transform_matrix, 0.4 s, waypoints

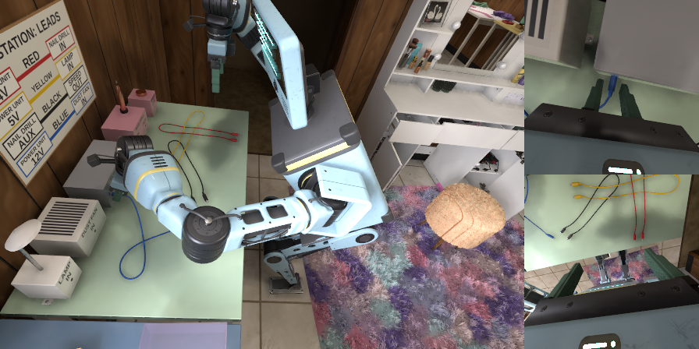R 425 -78 326, 0 0 -100, 0 -100 0, 110. L 694 170 42, 40 1 -91, 1 -100 0, 30. Base. Camera 349 698 729, -10 -69 -72, -99 1 14
right matrix: 1.000 -0.001 0.001 0.425 -0.001 -1.000 0.001 -0.078 0.001 -0.001 -1.000 0.326; gripper: 0.110
left matrix: 0.915 0.012 0.404 0.694 0.010 -1.000 0.006 0.170 0.404 -0.002 -0.915 0.042; gripper: 0.030
base: 0.000 0.000 0.000

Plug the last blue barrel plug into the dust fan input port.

right matrix: 1.000 -0.001 0.001 0.425 -0.001 -1.000 0.002 -0.078 0.001 -0.002 -1.000 0.327
left matrix: 0.891 -0.221 0.397 0.654 -0.203 -0.975 -0.088 0.171 0.407 -0.002 -0.914 0.092
